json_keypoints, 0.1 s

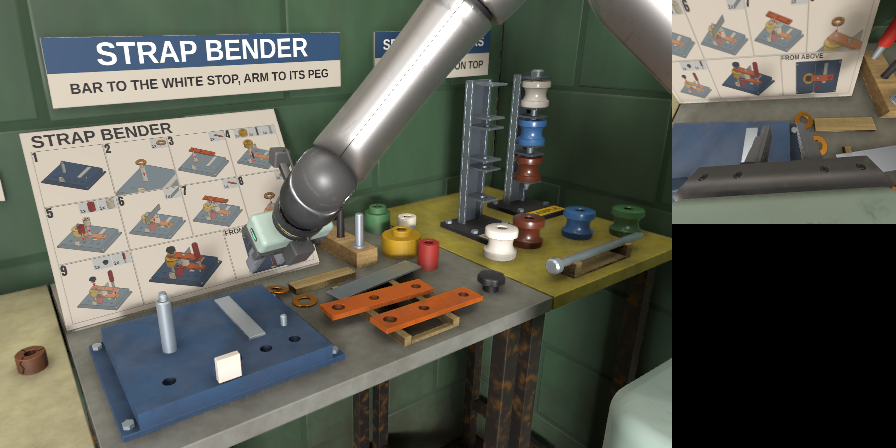R 586 339 90, 71 4 -70, 6 -100 0, 36. Camera -101 646 404, 80 -50 -33, -54 -84 -2
{"arm": {"points": [500.7, 334.3, 173.4, 584.6, 367.2, 89.5, 588.1, 311.5, 89.6]}}

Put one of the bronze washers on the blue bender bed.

{"arm": {"points": [503.6, 326.8, 181.6, 585.8, 371.4, 98.4, 593.3, 300.3, 98.4]}}
